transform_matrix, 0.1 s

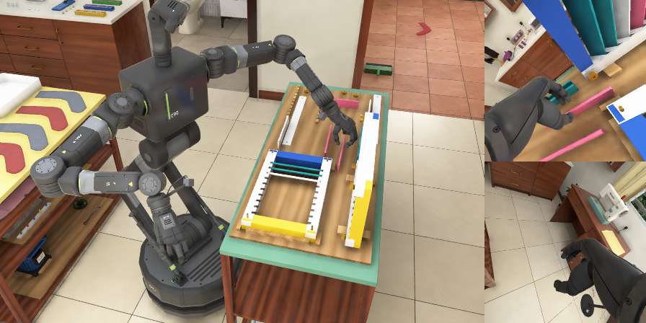R 454 -389 140, 0 0 -100, 93 -37 0, 50, tips 15 14 124, 24 79 126, 6 80 126, -10 40 66, -21 39 59. L 515 451 85, 0 0 -100, -91 -41 0, 23, tips 15 -28 125, 24 -66 126, 6 -66 126, -10 -40 66, -21 -39 60. Base. Camera 1189 -896 1171, -53 57 -63, 75 66 -3
right matrix: 0.375 0.927 0.002 0.454 0.927 -0.375 0.001 -0.389 0.001 0.002 -1.000 0.140; gripper: 0.050; thumb: 0.015 0.014 0.124; index: 0.024 0.079 0.126; middle: 0.006 0.080 0.126; ring: -0.010 0.040 0.066; little: -0.021 0.039 0.059
left matrix: 0.407 -0.914 -0.001 0.515 -0.914 -0.407 0.001 0.451 -0.001 0.000 -1.000 0.085; gripper: 0.023; thumb: 0.015 -0.028 0.125; index: 0.024 -0.066 0.126; middle: 0.006 -0.066 0.126; ring: -0.010 -0.040 0.066; little: -0.021 -0.039 0.060
base: 0.000 0.000 0.000

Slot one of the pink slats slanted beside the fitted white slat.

right matrix: 0.375 0.927 0.002 0.454 0.927 -0.375 0.000 -0.389 0.001 0.002 -1.000 0.140
left matrix: 0.407 -0.914 0.000 0.516 -0.914 -0.407 0.001 0.451 0.000 -0.001 -1.000 0.067; thumb: 0.015 -0.027 0.125; ring: -0.010 -0.041 0.065; little: -0.022 -0.039 0.060
